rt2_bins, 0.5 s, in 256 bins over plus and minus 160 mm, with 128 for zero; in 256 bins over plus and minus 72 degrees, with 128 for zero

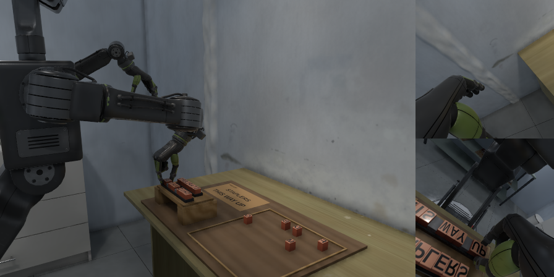R 393 49 94, -4 2 -100, -100 2 4, 9, tips 16 30 125, 16 61 126, 7 45 63, -10 43 56, -22 42 51. L 462 419 354, -1 0 -100, -100 -9 1, 96, tips 15 12 123, 21 -106 124, 4 -106 125, -13 -107 122, -28 -104 102. Base. Camera -33 -952 462, 50 84 -20, 86 -52 -1

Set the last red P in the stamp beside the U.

0 128 128 133 128 128 128 204 126 112 129 126 144 130 128 128 129 128 127 130 128 127 129 128 128 128 128 128 128 0 128 128 128 128 128 128 128 128 128 128 128 128 128 128 128 128 128 128
